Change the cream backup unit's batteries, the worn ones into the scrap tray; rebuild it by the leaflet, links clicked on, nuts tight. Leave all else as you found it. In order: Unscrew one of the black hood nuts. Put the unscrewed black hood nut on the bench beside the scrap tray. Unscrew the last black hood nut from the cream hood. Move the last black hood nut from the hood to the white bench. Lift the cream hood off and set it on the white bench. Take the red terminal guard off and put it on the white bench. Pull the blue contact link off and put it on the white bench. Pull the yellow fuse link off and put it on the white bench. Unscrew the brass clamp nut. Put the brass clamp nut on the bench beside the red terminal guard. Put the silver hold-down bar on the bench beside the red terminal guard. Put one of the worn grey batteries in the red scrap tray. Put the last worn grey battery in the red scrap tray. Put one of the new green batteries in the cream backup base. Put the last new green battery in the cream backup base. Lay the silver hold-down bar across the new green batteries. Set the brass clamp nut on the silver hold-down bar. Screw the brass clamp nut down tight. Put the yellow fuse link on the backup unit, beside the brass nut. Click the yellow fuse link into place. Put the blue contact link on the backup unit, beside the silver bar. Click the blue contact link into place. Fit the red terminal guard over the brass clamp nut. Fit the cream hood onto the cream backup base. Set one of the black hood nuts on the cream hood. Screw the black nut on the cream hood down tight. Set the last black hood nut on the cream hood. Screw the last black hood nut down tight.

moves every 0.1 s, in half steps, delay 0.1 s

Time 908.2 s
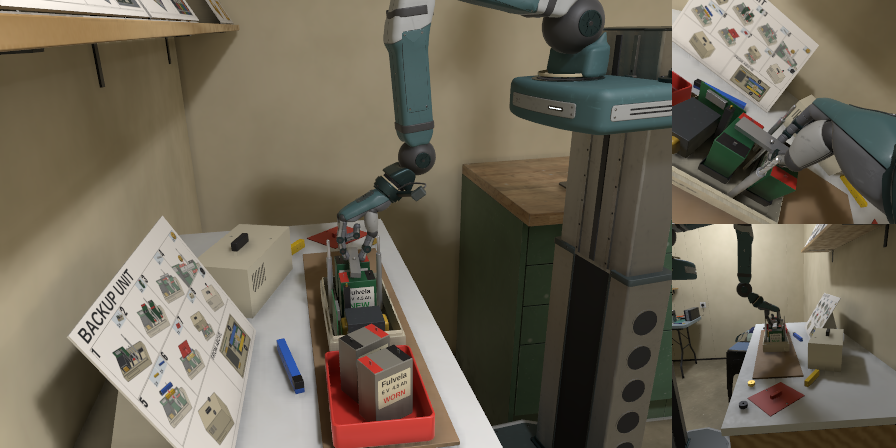C521 R503616505489598486401487492007t516532625i515562625m506545563e538480518

R500512500t500511497
R500512502
R500508502
R500500500
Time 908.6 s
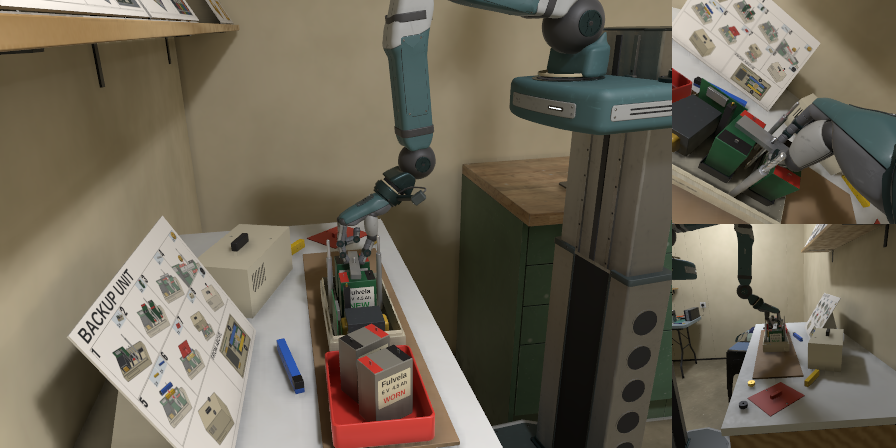C521 R503617505488598486401487492006t516532624i515562625m506545563e537482518

R500498500
hold
hold
hold
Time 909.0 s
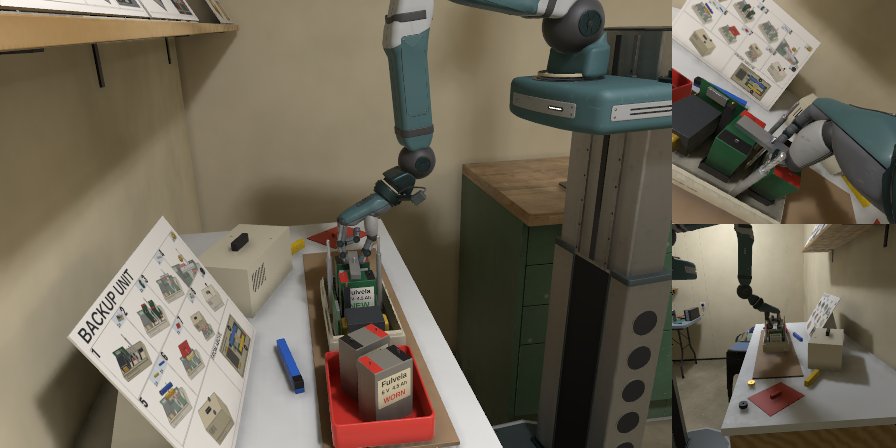C521 R503617505488598486401487492006t516532624i515562625m506545563e537481518

hold
Rt500508498i502491497
Rt500503499i501497499
Rt500499500i500501500
Rt500497500i499503500
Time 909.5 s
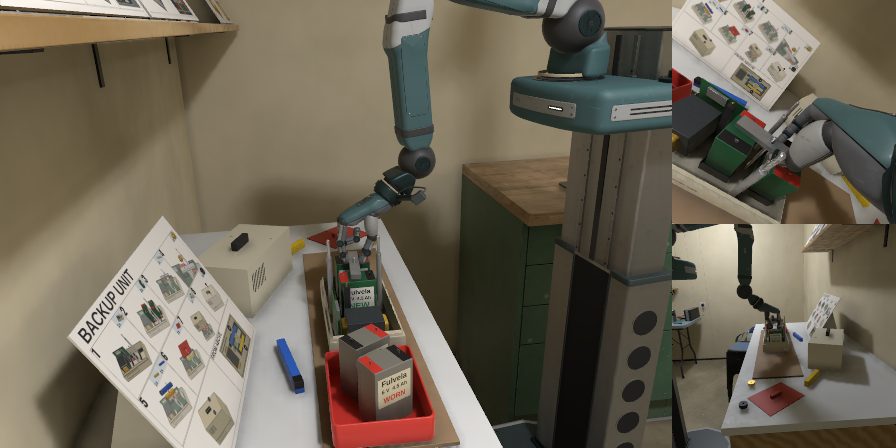C521 R503617505488598486401487492007t516532625i516563625m506545563e537481518

Rt500495500i499505500
Rt500493500i500506500m500500503
Rt499495500i500503500m500498507
Rm500498508
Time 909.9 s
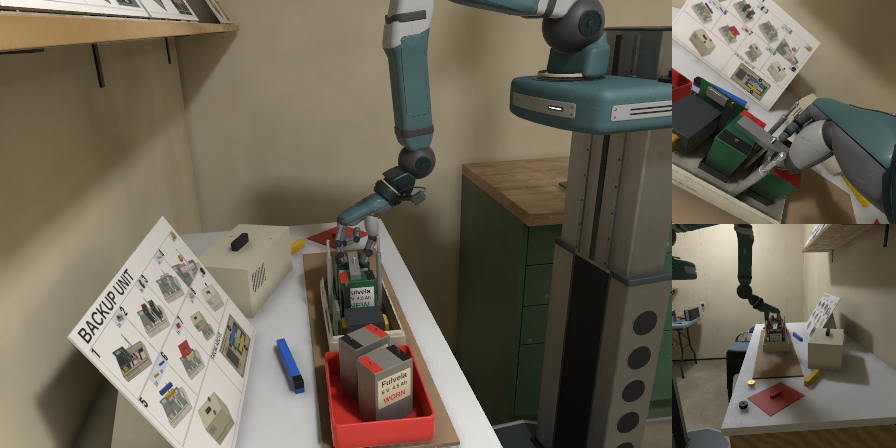C521 R503617505488598486401487492015t516527625i515568625m506545563e537481518

Rm500499507
Rm500500505
Rm500500502
Rm500500502
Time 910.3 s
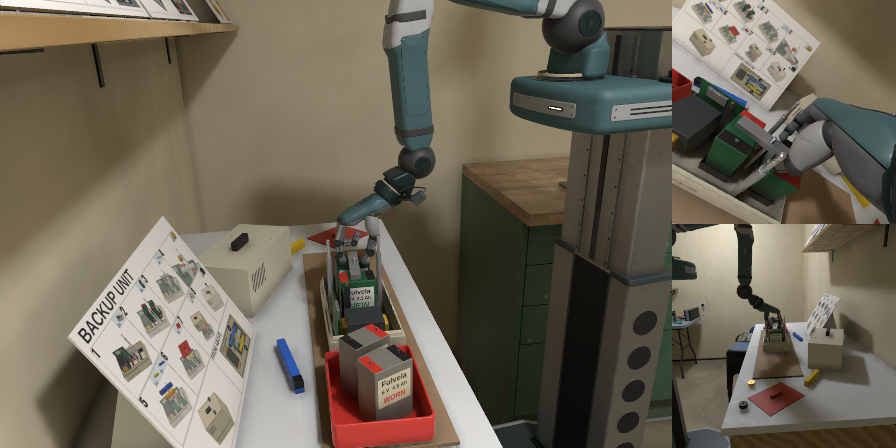C521 R503617505488598486401487492017t515524625i515569625m506543573e537481518

hold
R500498500
R500484500
R500464500
R502440500
R500424504t500496500i500504500
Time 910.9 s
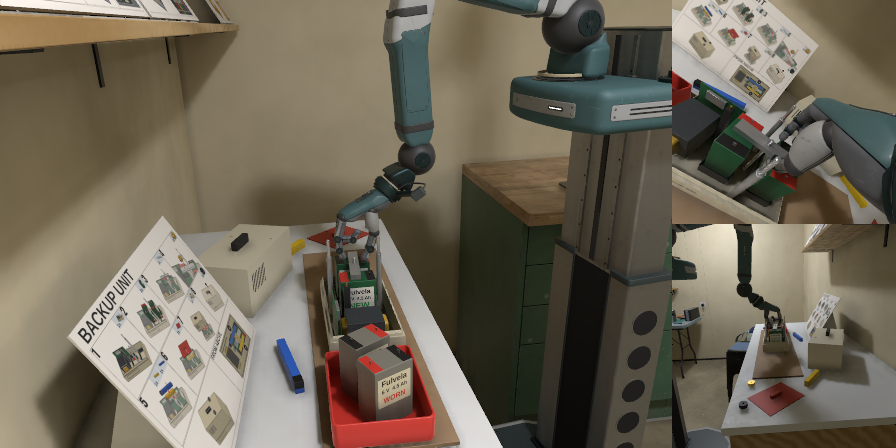C521 R503614505488598486401487492017t515524625i515569625m506543574e539478519

R503436524502504500500
R507462548502510498500
R512498576504514496500
R512522596506518496500
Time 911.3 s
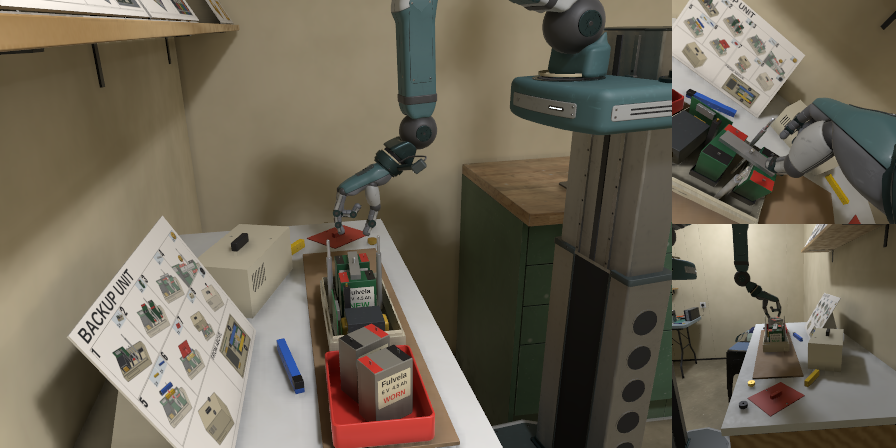C521 R504602510488598487401488495022t515521625i515573625m506543574e544466523

R514538608506522496500
R514542610506522496500
R514544610506522496500
R514544610506522496500
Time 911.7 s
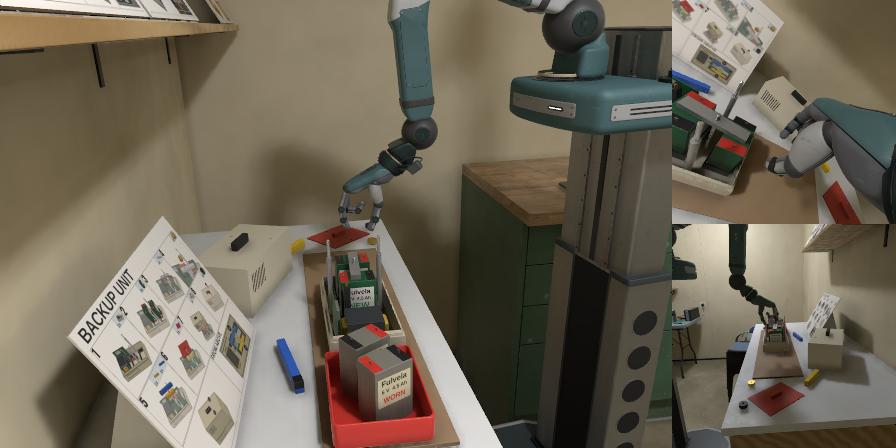C521 R507608530490599492401490509023t515520625i515573625m506543574e540471535

R514542612504524496500
R516542612504524496500
R516542612504522496500
R516542612504522494500
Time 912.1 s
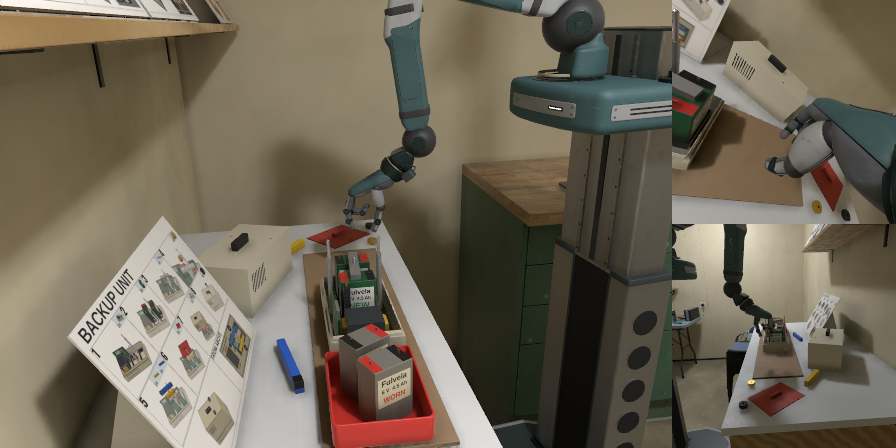C521 R510617551492600496403493525023t515520625i515573625m506543574e538479551

R516542612504522494500
R516542612504522494500
R516542612504520494500
R516542612504520494500
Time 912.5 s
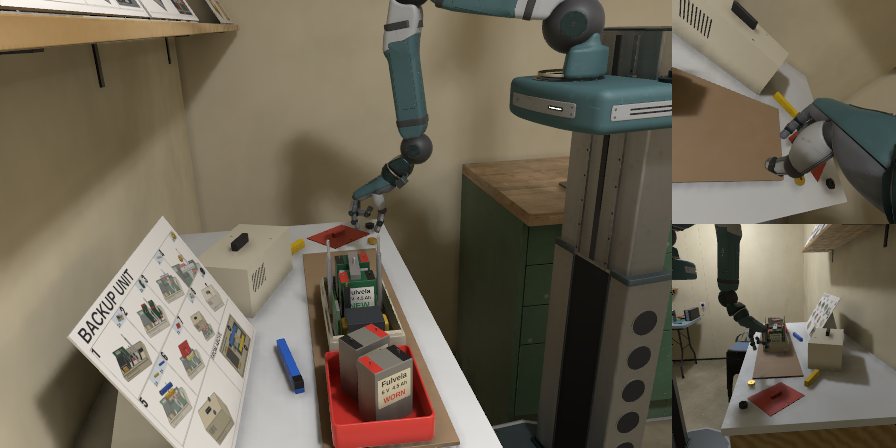C521 R513626573496600499408496540023t515520625i515573625m506543574e540486567

R516540606504518496500
R516538600502518496500
R514530578502514496500
R509520556502508496500
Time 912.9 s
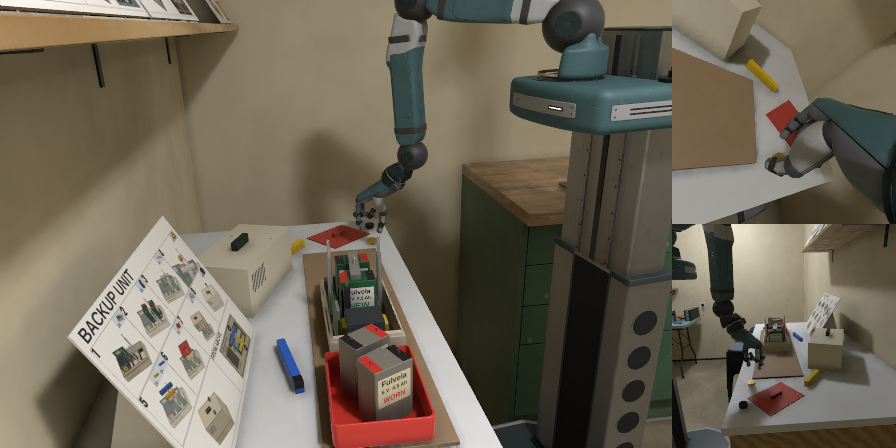C521 R516634594499600501414499552023t515520625i515573625m506543574e545494580

R505508530502504498500
hold
R502500502
hold
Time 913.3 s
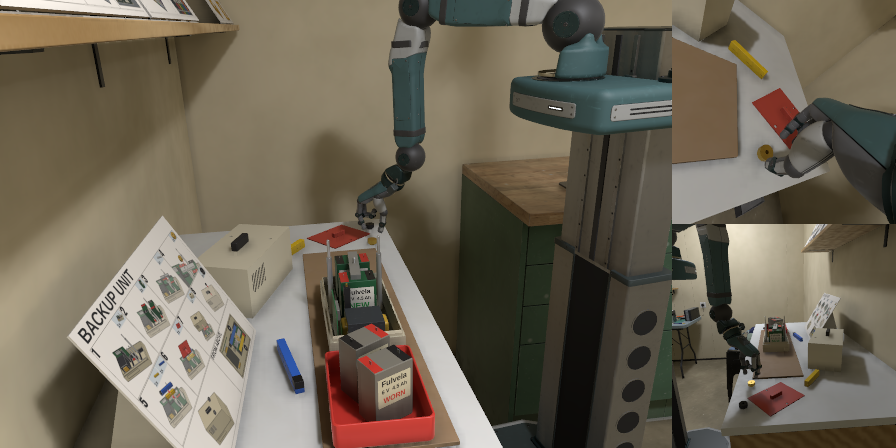C521 R517637601501600502416500555023t515520625i515573625m506543574e547496585

hold
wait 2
R500510500
R498522500
R498532498
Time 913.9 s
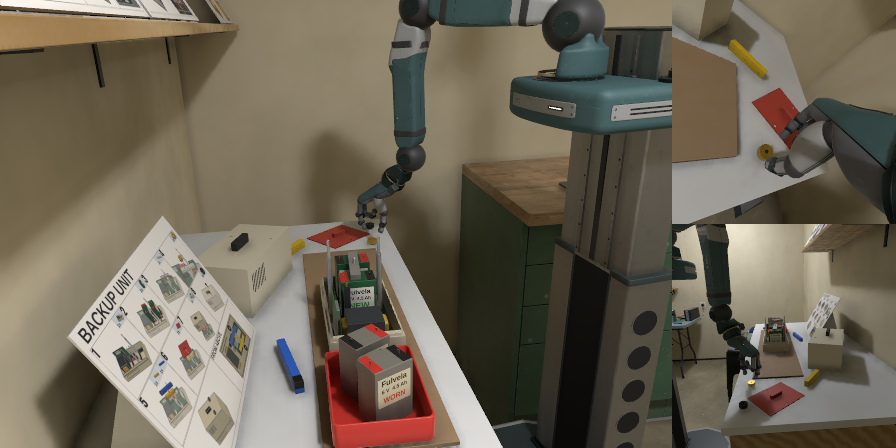C521 R517638602501600502416500555023t515520625i515573625m506543574e547497585

R498534498
R500532500
R500524500
R502514500
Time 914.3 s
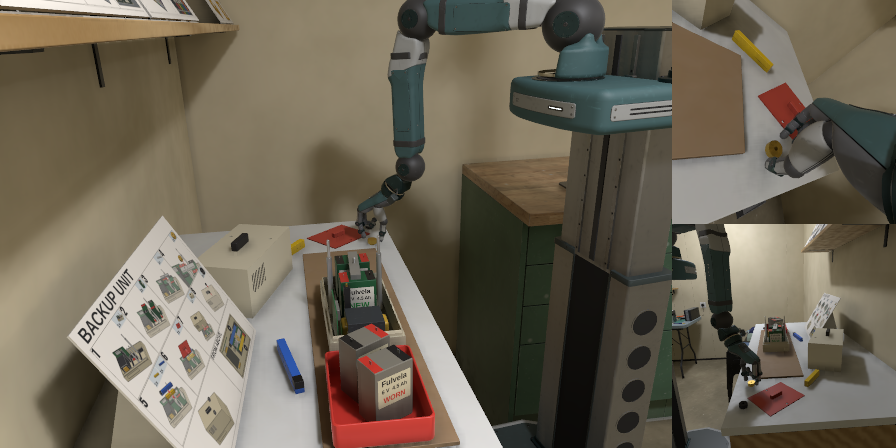C521 R517644601501600502416500555023t515520625i515573625m506543574e546504585

hold
hold
hold
Rt500507500i500495500
hold
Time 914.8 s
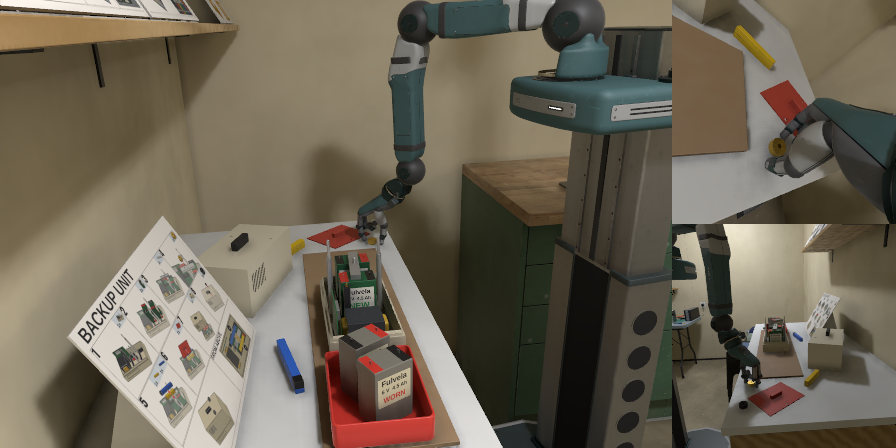C521 R517646602501600502416500555023t515521625i515573625m506543574e546505585

Rt500506500i500495500
Rt500505500i500495500
Rt500505500i500495500
Rt500505500i500495500
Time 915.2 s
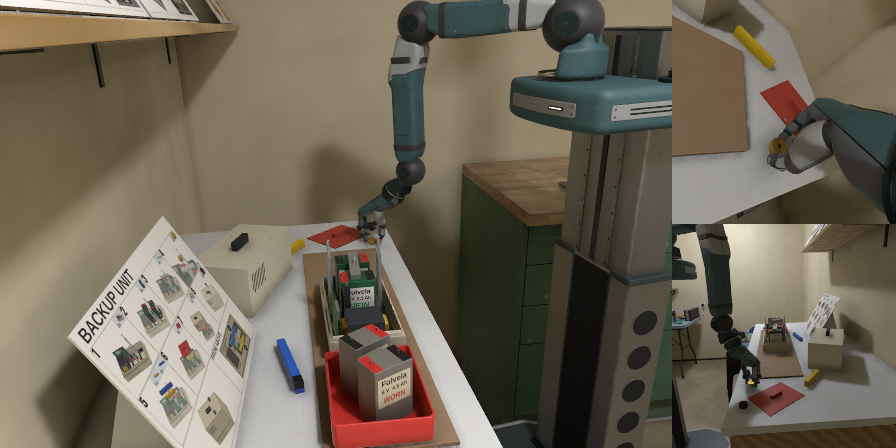C521 R517646602501600502416500555012t515528625i515567626m506543574e546505585

Rt500501499i500498499
Rt500506498i501494498m500500499
Rt501511497i502489497m500500497
Rt501513496i502487496
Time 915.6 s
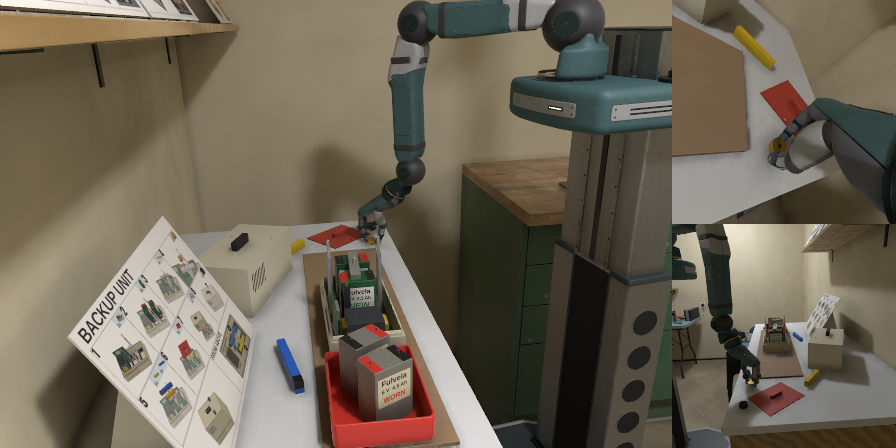C521 R517646602501600502416500555010t515530624i515565625m506543574e546505585

Rm500500497
Rt501513496m500500497
Rm500500497
Rm500500497
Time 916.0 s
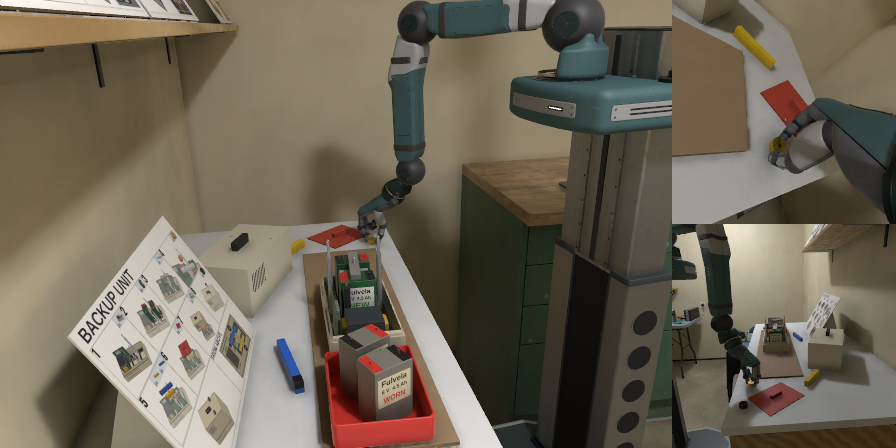C521 R517646602501600502416500555009t515530624i516564625m507544570e546505585

hold
R500490500m500500497
R500474500
R498452488500498500500m500500497
R495432470500494500500
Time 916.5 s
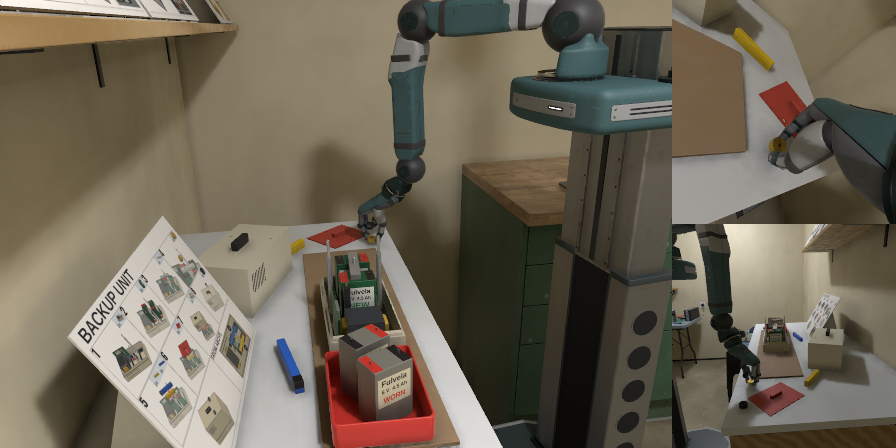C521 R517644602501600502416500555009t515530624i516564625m507544566e546503585

R491424446500488500500
R488432422500482500500m500501498
R486444404500478500500
R486454396498476500500
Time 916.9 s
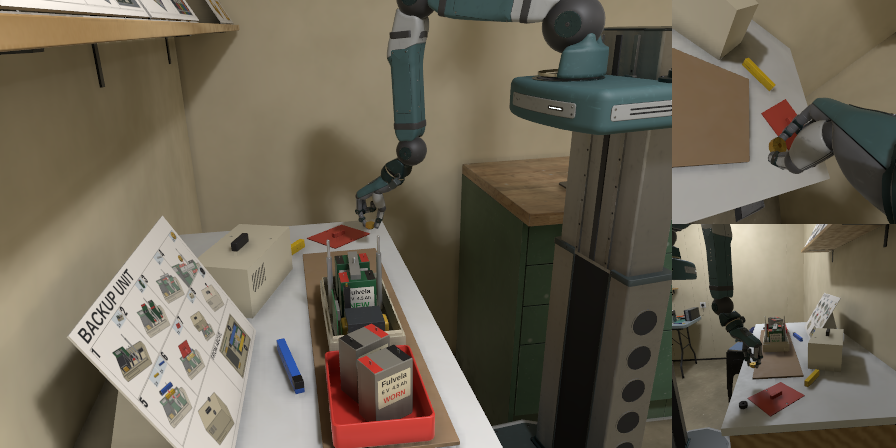C521 R515630592501600502412499548009t515530624i516564625m507544564e545489579

R486462392498476500500
R484466388498474500500
R484468388498472500500
R484468388498472500500
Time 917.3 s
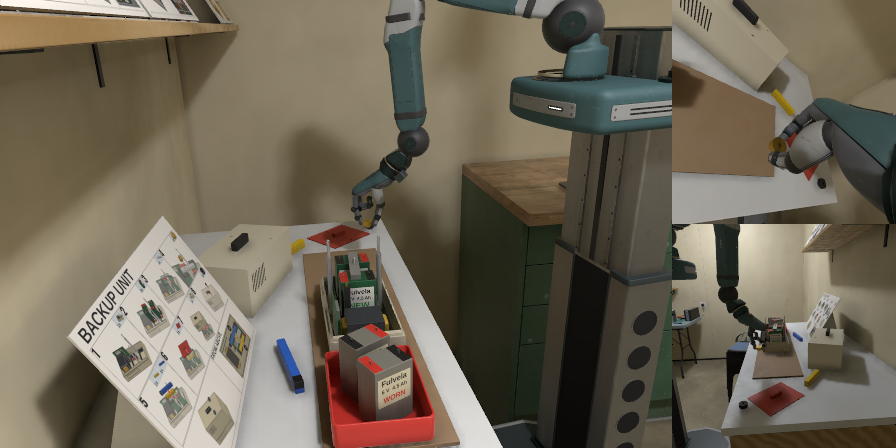C521 R513621571500600502405499532009t515530624i516564625m507545563e541481564

R484468386498472500500
R484468386498472500500
R484468386498472500500
R484468388498472500500
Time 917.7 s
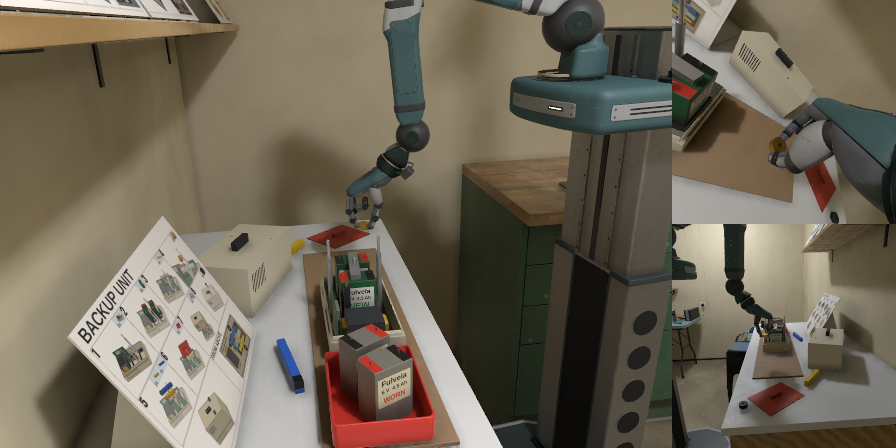C521 R510615549500600502401500513009t515530624i516564625m507545563e539474548

R484468388498472498500
R484466386498474498500
R486468386498474500500
R486470386498474500500
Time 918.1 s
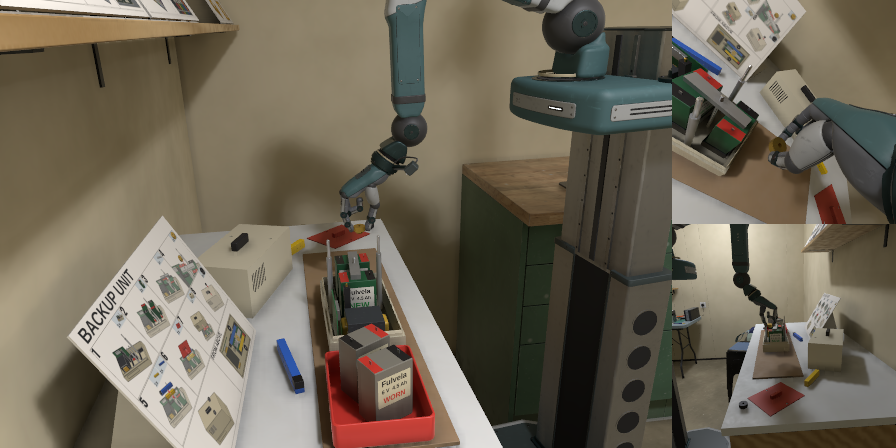C521 R506608527500600501400500494009t515530624i516564625m507545563e542467533

R486480392498476500500
R488498404498480500500
R493516430498486500500
R495528462
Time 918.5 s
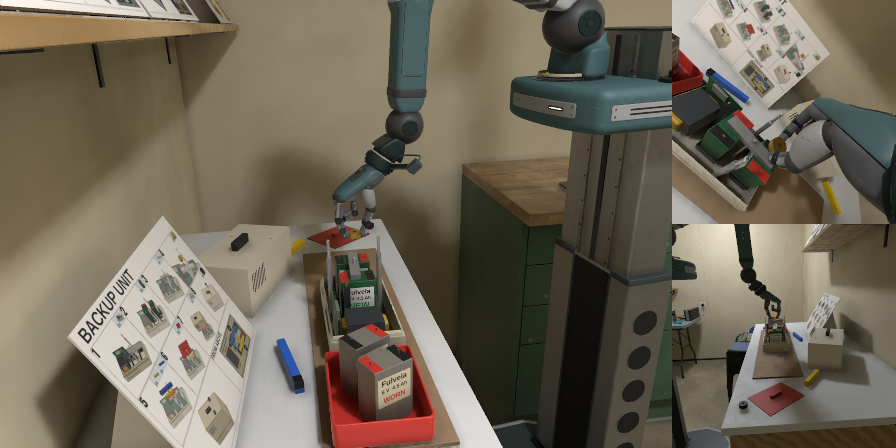C521 R503605506500600501403500477009t515530624i516564625m507545563e545465520

R500528486
hold
hold
hold
